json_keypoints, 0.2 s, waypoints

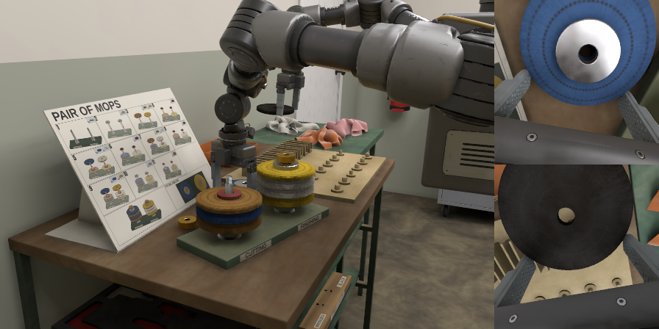R 608 -482 165, 8 -3 -100, -9 -100 2, 107. L 573 -13 32, 0 1 -100, -96 28 0, 106. Camera 93 913 405, 41 -87 -28, -90 -43 0
{"right": {"points": [598.4, -477.8, 284.5, 613.2, -418.5, 163.4, 602.4, -544.6, 166.5]}, "left": {"points": [572.4, -14.1, 151.8, 512.2, 4.7, 31.8, 633.1, -31.2, 31.8]}}

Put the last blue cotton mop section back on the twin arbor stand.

{"right": {"points": [597.8, -477.5, 285.1, 612.3, -423.0, 164.1, 602.4, -539.6, 167.0]}, "left": {"points": [572.6, -13.9, 154.9, 517.0, 2.9, 34.9, 628.5, -30.2, 34.9]}}
